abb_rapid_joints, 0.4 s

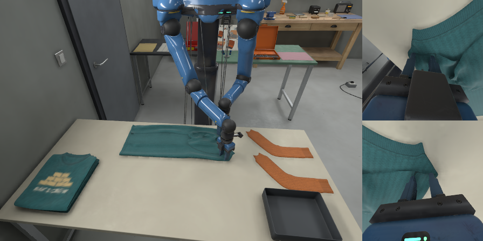R joints -41 33 47 0 -79 92, 483 132 17, 0 0 -100, 77 63 0, 33. L joints -26 -23 114 0 -91 75, 271 123 17, 0 0 -100, 76 -65 0, 36. Torso joints 716. Base. Camera 1295 1 907, -78 -11 -62, -12 99 -3
T_ROB_R: MoveAbsJ [-40.8,32.5,47.1,-0.2,-79.4,91.7], vmax, fine, tool0;
T_ROB_R: g_MoveTo 33.5;
T_ROB_L: MoveAbsJ [-25.9,-22.8,113.8,-0.1,-91.0,75.2], vmax, fine, tool0;
T_ROB_L: g_MoveTo 36.4;
Set_torso [716.1];
Set_base [0.0,0.0,0.0];

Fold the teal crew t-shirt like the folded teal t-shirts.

T_ROB_R: MoveAbsJ [-40.9,31.4,48.7,-0.2,-80.2,91.7], vmax, fine, tool0;
T_ROB_R: g_MoveTo 24.4;
T_ROB_L: MoveAbsJ [-26.2,-21.9,113.0,0.0,-90.9,75.6], vmax, fine, tool0;
T_ROB_L: g_MoveTo 19.8;
Set_base [0.0,0.1,0.0];
